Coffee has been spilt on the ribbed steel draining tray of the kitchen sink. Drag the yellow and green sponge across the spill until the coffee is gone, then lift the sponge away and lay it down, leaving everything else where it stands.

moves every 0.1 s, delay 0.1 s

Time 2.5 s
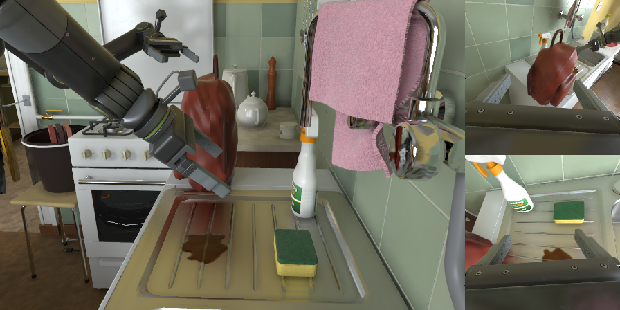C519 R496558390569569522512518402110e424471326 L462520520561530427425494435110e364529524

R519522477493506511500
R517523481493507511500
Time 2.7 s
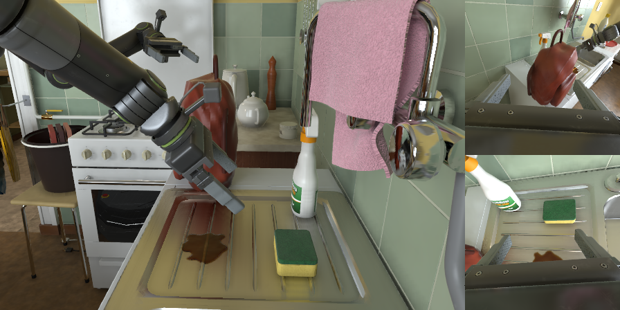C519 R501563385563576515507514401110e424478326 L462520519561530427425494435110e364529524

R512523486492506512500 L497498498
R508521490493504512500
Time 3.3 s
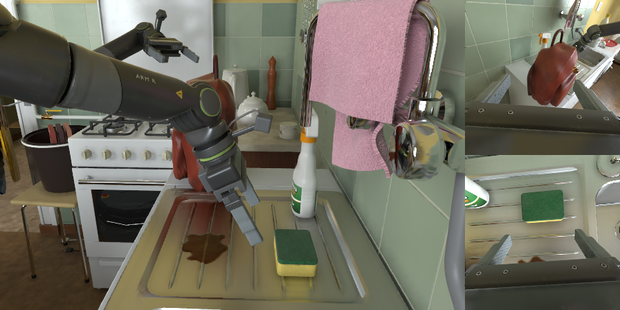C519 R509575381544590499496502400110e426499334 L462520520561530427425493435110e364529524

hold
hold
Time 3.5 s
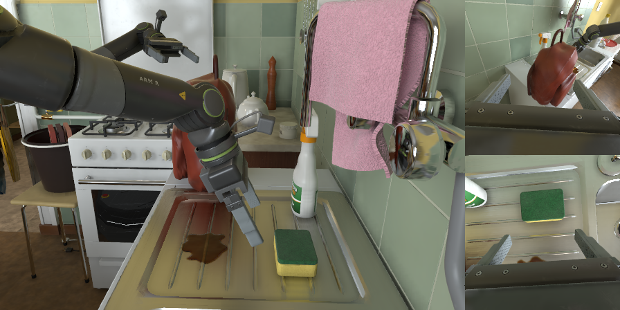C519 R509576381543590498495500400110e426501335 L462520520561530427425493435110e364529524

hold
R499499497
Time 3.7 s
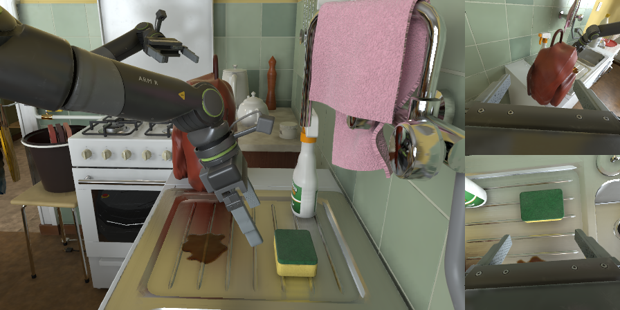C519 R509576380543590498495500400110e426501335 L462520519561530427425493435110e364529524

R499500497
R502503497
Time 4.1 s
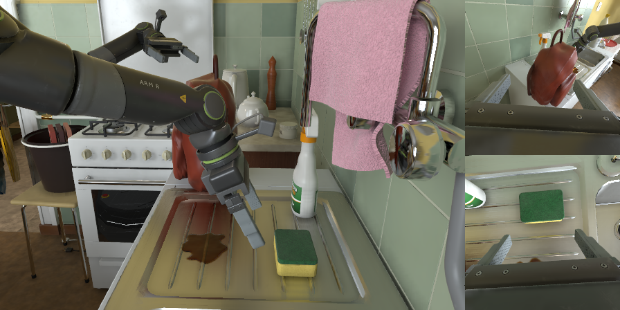C519 R510577380543590498495500400110e426502335 L462520519561530427425494435110e364529524

R516520497
R517520497
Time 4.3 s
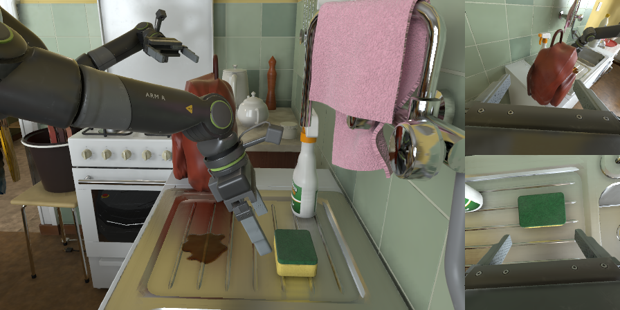C519 R513581380543590498495500400110e427507338 L462520519561530427425494435110e364529524

R516516497
R515513498
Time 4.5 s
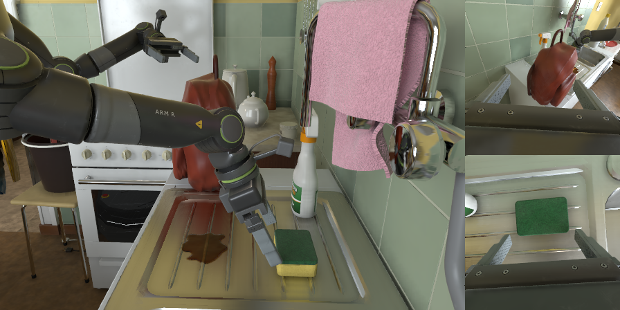C519 R518585380543590498495500400110e428512342 L462520519561530427425494435110e364529524

R513511498500500499490
R510509498
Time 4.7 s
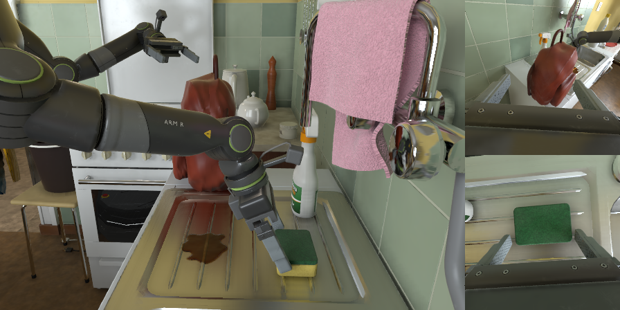C519 R521588380543590498495500400110e429516346 L462520520561530427425493435110e364529524

R507506497
hold
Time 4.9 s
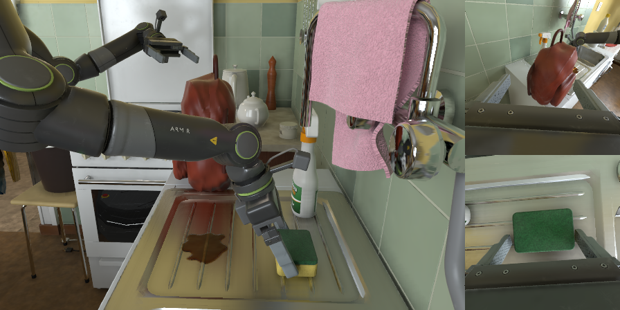C519 R524590380543590499496501400107e431518349 L462521520561530427425493435110e364529524

R500499498 L497496497501501498500
hold
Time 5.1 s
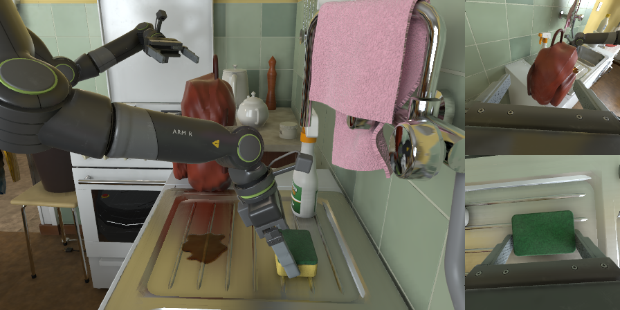C519 R524591380544590499496501400100e431519350 L462521520561530427425493435110e364529524

R498498498500501500482
hold
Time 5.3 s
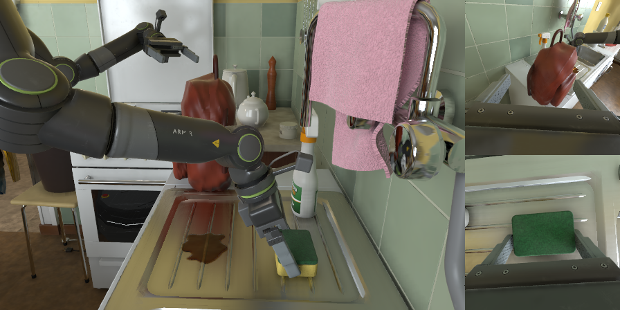C519 R524591380543590498495501400093e431519350 L462520519561530427424494435110e364529524

R499499498
hold
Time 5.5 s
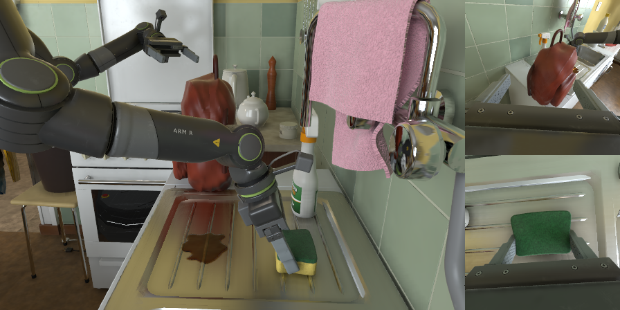C519 R524591380543590498495501400083e431519350 L462520519561530427424494435110e364529524

R498499498500500499500
L496497498
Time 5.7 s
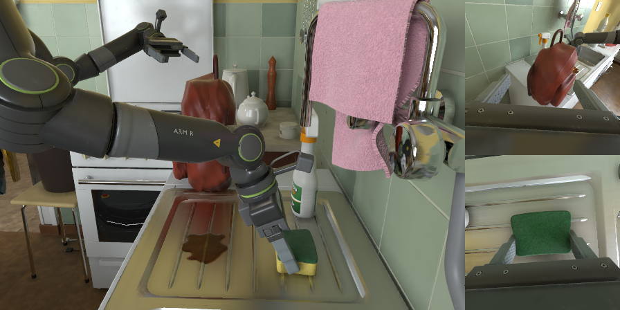C519 R524591380543590498495501400083e432519350 L462520519561530427424494435110e364529524

hold
hold
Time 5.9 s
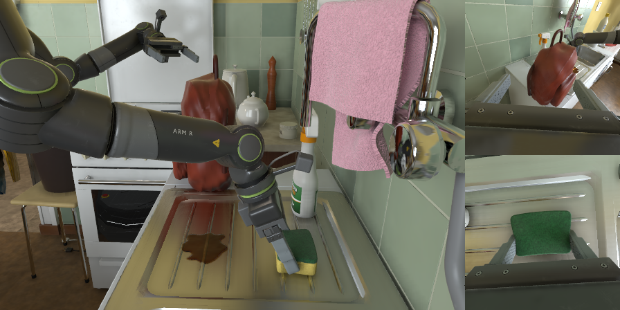C519 R524591380543590499495501400083e431519350 L462520519561530427424494435110e364529524

hold
hold
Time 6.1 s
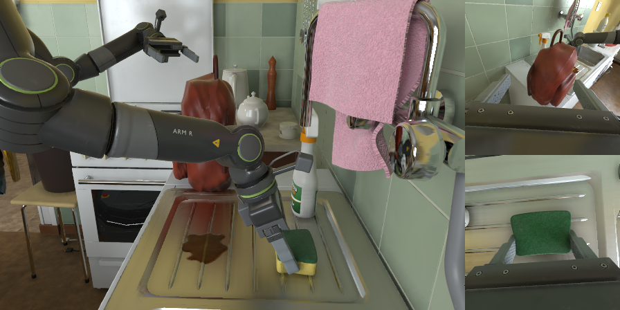C519 R524591380543590499495501400083e431519350 L462520519561530427424494435110e364529524

R498499497
R498498496
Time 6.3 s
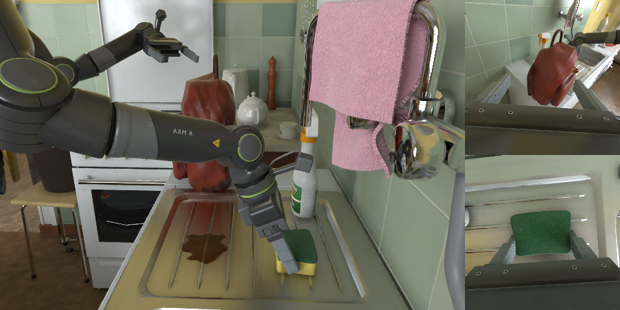C519 R524591380543590499495501400083e431519350 L462520519561530427424494435110e364529524

hold
hold
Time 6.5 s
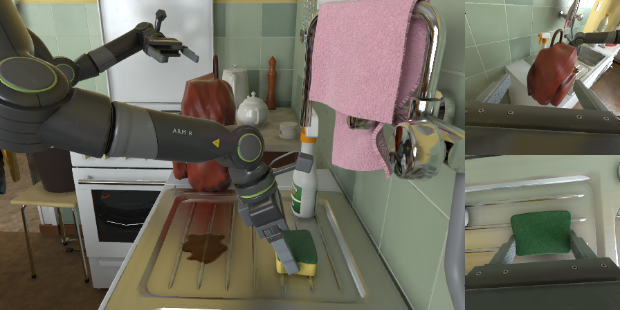C519 R524591379543590498495501400083e431518350 L462520519561530427424494435110e364529524

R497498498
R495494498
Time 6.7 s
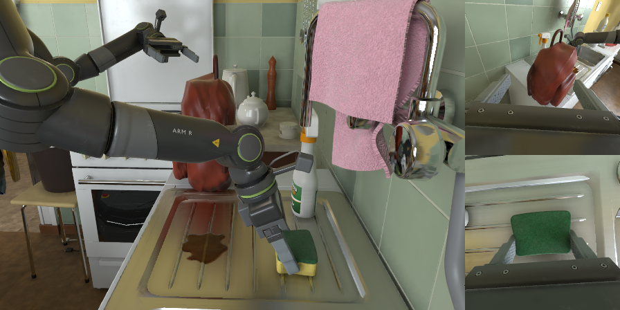C519 R524591379543590499495501400083e431518350 L462520519561530427424494435110e364529524

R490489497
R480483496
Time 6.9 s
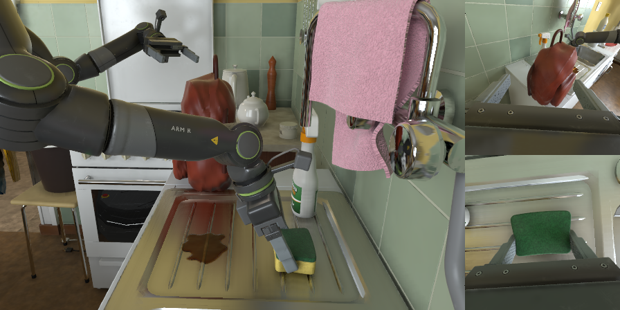C519 R523589379543590499495501400083e431518349 L462520520561530427424494435110e364529524

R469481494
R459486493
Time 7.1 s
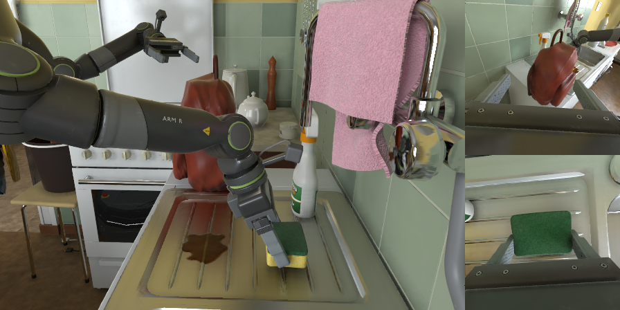C519 R518585379543590499495501400090e429514345 L462520520561530426424494435110e364529524

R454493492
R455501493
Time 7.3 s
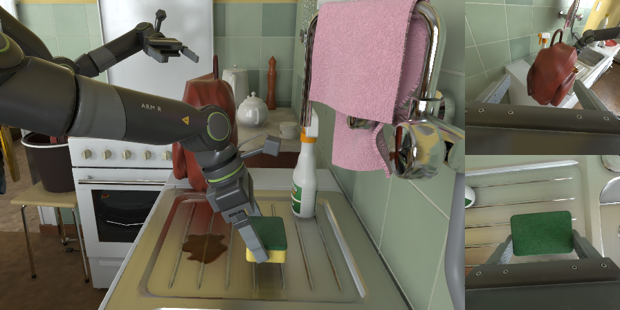C519 R509583378543590499495501400093e425509338 L462520519561530426424494435110e364529524

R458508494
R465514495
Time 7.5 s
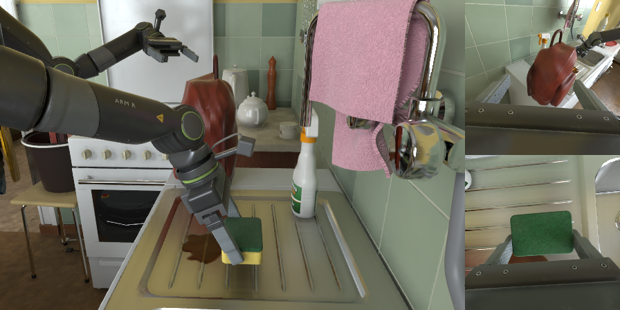C519 R499584377543590499495501400094e420505333 L462520519561530427424495435110e364529524

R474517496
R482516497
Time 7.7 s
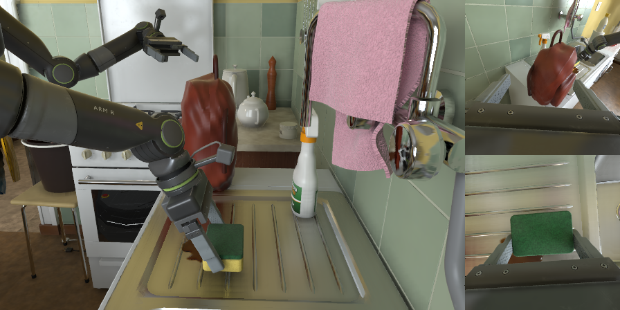C519 R492587377543590499495501400094e415505331 L462520519561530427424495435110e364529524

R488512498
R494506498
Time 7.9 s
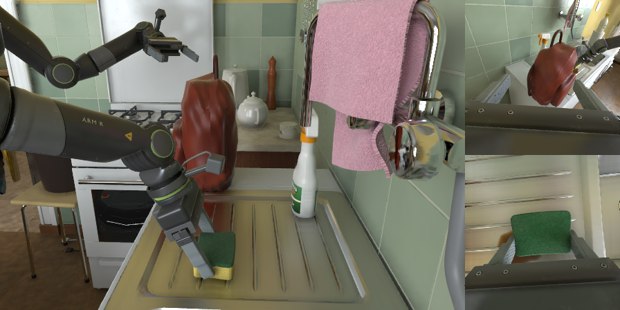C519 R489591377543590499495501400083e411509331 L462520519561530427424495435110e364529524

R497502498
hold
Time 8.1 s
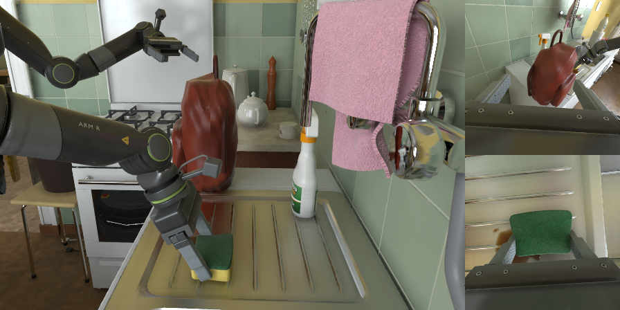C519 R489591377544590499495501400083e410510332 L462520519561530427424495435110e364529524

hold
R499500503
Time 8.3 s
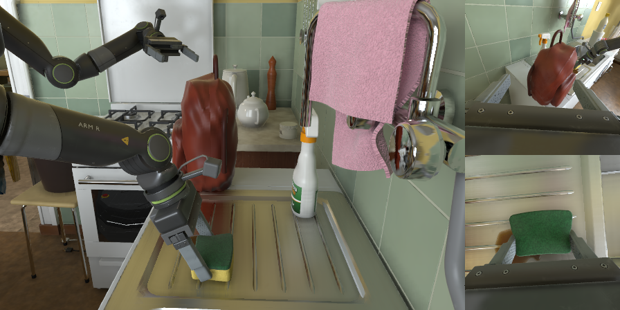C519 R489591377544590499495501400083e410510332 L462520519561530427424495435110e364529524

R499500510
R500500520
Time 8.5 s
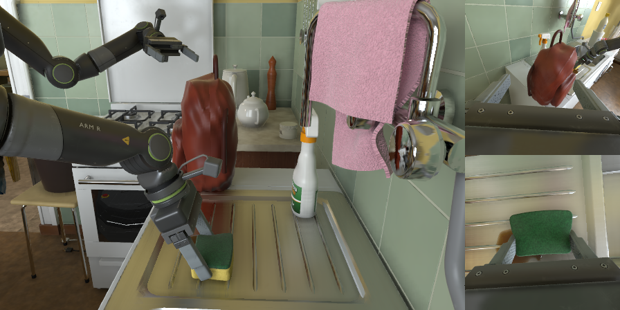C519 R489592378543590498495501400083e410511332 L462520519561530427424495435110e364529524

R500500526
R500500529
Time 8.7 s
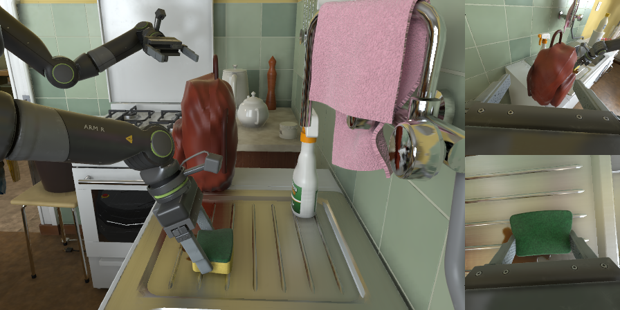C519 R489592383544590498495501400083e410514334 L462520519561530427424495435110e364529524

R499500529
R493500526
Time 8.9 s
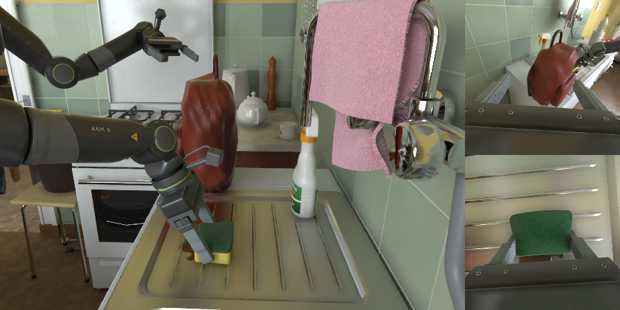C519 R489592389544590498495501400083e410519338 L462520519561530427424495435110e364529524

R486500520
R479500509
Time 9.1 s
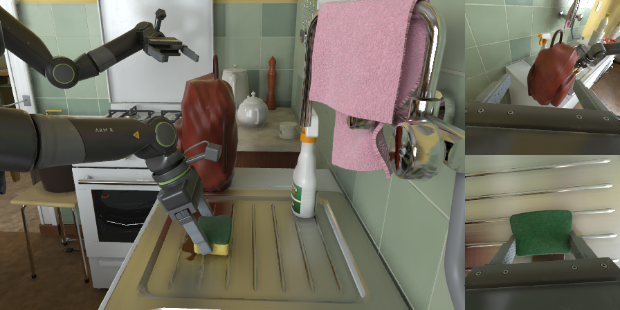C519 R488591395544590498495501400083e409524342 L462520520561530427424495435110e364529524

R475500496
R481501482
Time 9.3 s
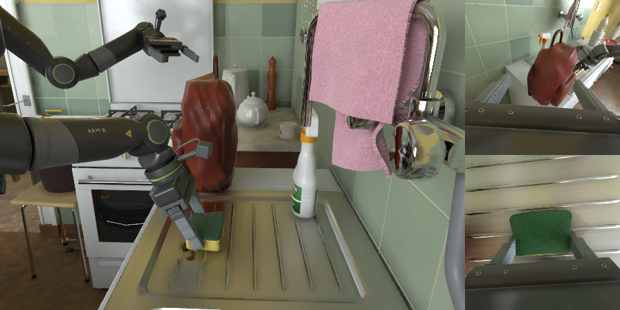C519 R483591397544590498495501400083e406527343 L462520520561530427424494435110e364529524

R490501472
R496501468
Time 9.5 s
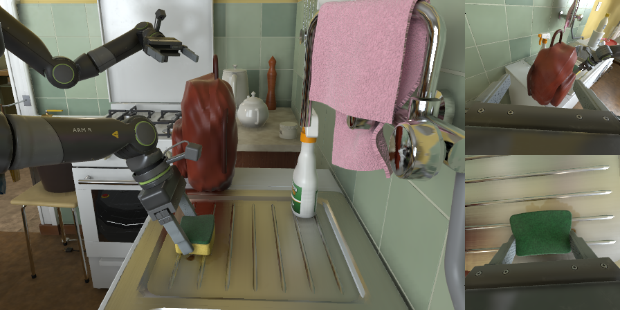C519 R479591392544590499495501400083e403524339 L462520520561530427424494435110e364529524

R498501469
R499501475
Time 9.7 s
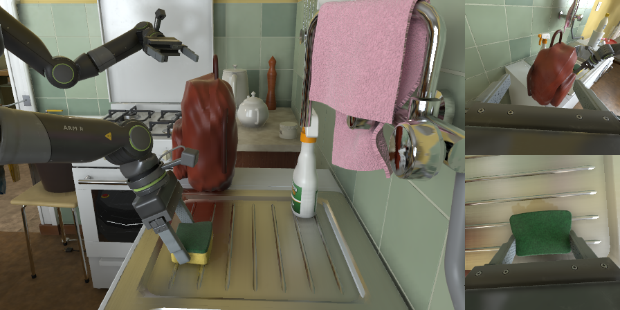C519 R479591386543590499495501400083e403518335 L462520519561530427424495435110e364529524

R498500482
R498500490
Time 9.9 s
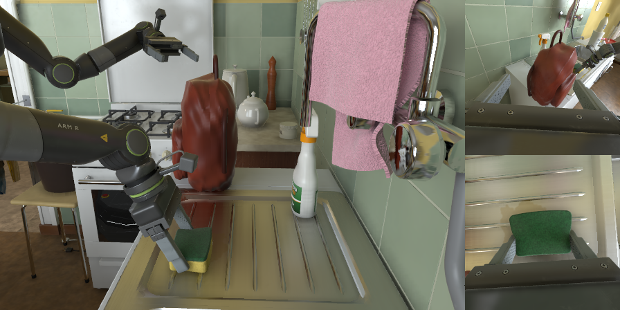C519 R479591381543590499495501400083e403513331 L462520519561530427424495435110e364529524

hold
hold
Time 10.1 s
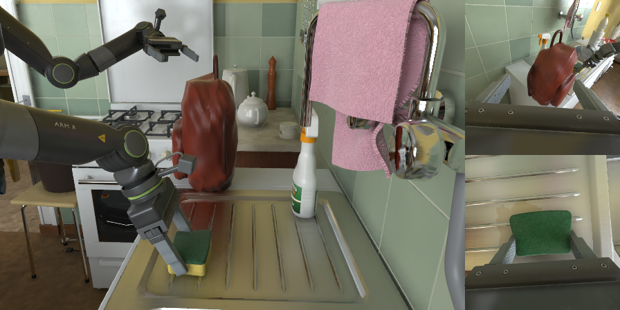C519 R479591380543590499495501400083e403511330 L462520519561530427424495435110e364529524

hold
R504495498
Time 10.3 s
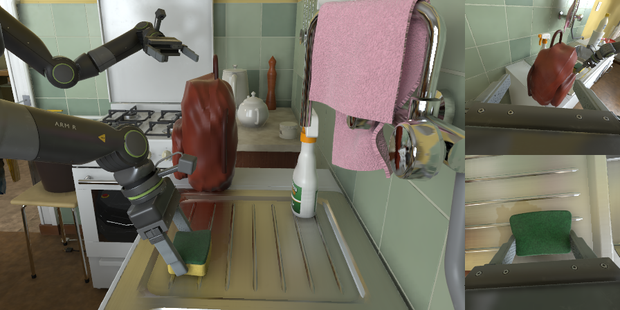C519 R479591380543590499495501400083e403511330 L462520519561530427424495435110e364529524

R511488498
R524482498
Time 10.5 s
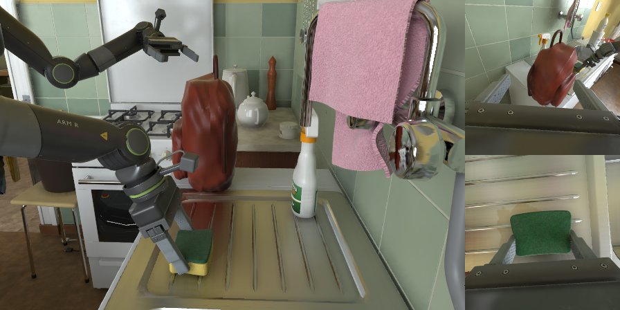C519 R480590380543590499495501400083e404511330 L462520519561530427424495435110e364529524

R536479498
R546484498
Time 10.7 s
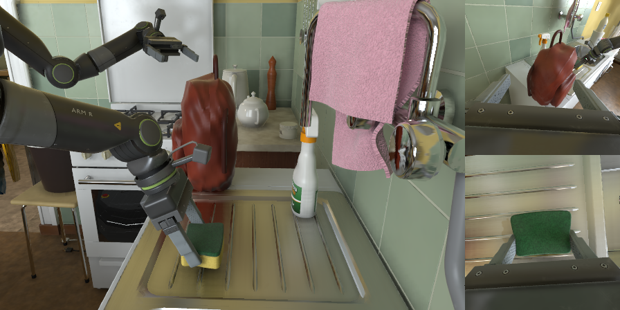C519 R487586380543590499495501400083e410507330 L462520519561530427424495435110e364529524

R550491498
R549499498
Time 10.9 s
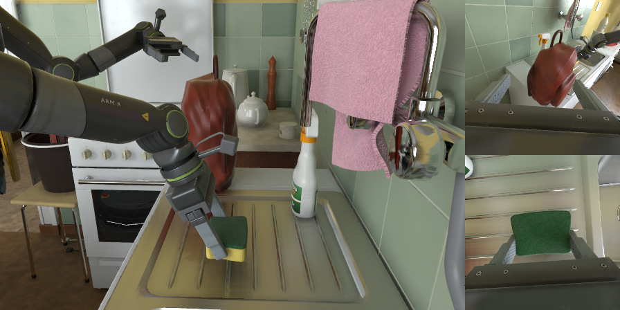C519 R498583380543590499495501400083e417505332 L462520519561530427424495435110e364529524

R545504498
R535510498
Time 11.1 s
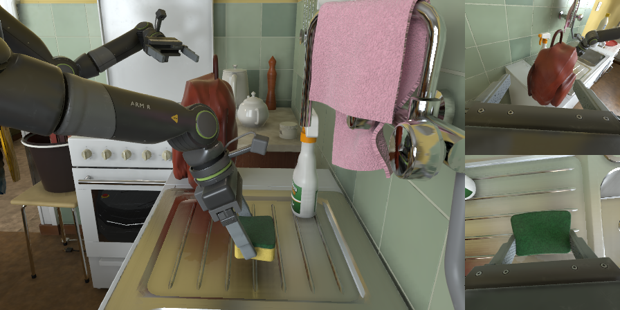C519 R509584379543590499495501400083e423508336 L462520520561530427424494435110e364529524

R524514499
R515515499
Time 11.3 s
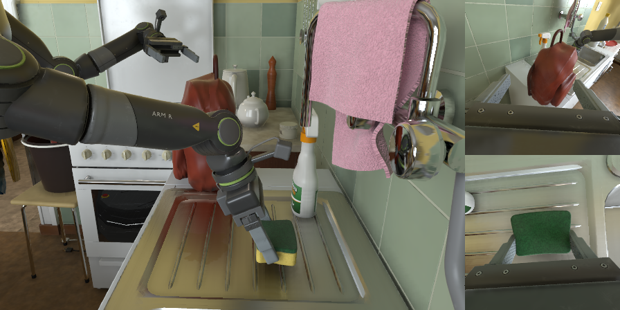C519 R517586379543590499495501400083e427512342 L462520520561530427424494435110e364529524

R509513499
R504507498
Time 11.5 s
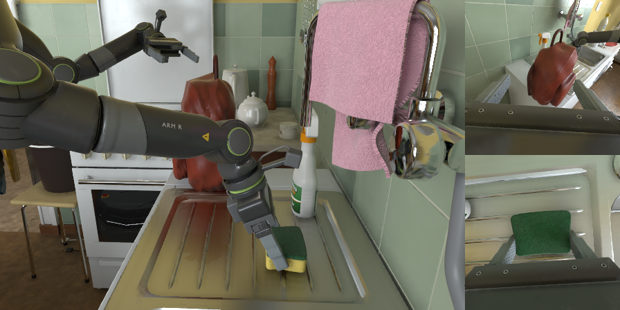C519 R520590379543590499495501400083e429516346 L462520520561530427424494435110e364529524

R500501498
hold
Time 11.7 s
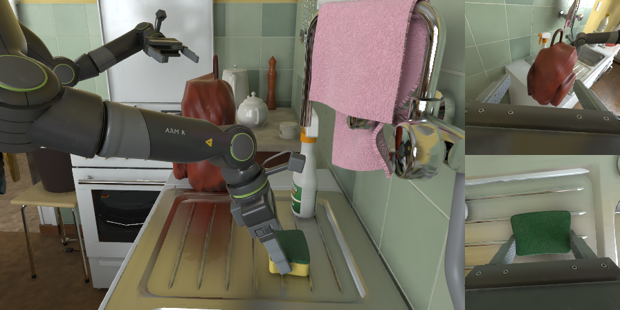C519 R521591379543590499495501400083e429518348 L462520520561530427424494435110e364529524

hold
R498499498500500499527
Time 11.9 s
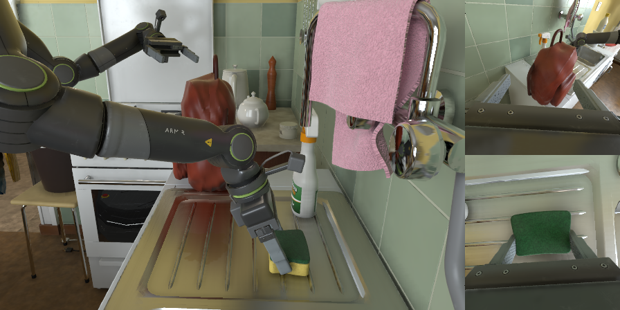C519 R521591379543590499495501400083e429518348 L462520519561530427424494435110e364529524

hold
hold
